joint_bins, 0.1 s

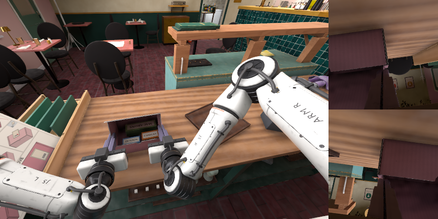R joints 95 10 -135 126 11 -102 138, 488 -75 92, 94 0 -34, 0 100 2, 1. L joints 83 29 -127 131 -6 -101 122, 487 126 93, 94 2 -33, -2 100 -1, 1. Torso joints 336. Base. Head -12 42. Camera 152 -18 511, 73 -16 -67, -21 -98 0

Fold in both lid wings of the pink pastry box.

128 128 128 128 128 128 128 0 128 128 128 128 128 128 128 33 128 128 128 128 128 128
